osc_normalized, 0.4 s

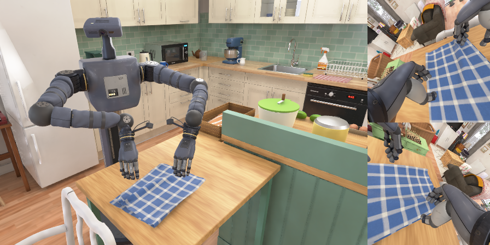R 545 -87 78, 2 5 -100, 93 -35 0, 40, tips 15 19 124, 21 74 125, 4 75 125, -13 75 121, -28 77 109. L 651 70 94, -4 -3 -100, -62 79 0, 40, tips 15 -19 124, 21 -74 125, 4 -74 125, -13 -75 122, -28 -76 109. Base. Camera 1395 -362 679, -78 48 -40, 53 85 -2

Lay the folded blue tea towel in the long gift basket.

[-0.045, 0.143, -0.057, -0.003, -0.005, -0.264, 0.16, 0.000, 0.000, 0.000, 0.000, 0.000, 0.000, 0.000, 0.000, 0.000, 0.000, 0.000, 0.000, 0.000, 0.000, 0.000, 0.177, -0.159, -0.119, 0.001, 0.002, -0.183, 0.18, 0.000, 0.000, 0.000, 0.000, 0.000, 0.000, 0.000, 0.000, 0.000, 0.000, 0.000, 0.000, 0.000, 0.000, 0.000, 0.000, 0.000, 0.000]
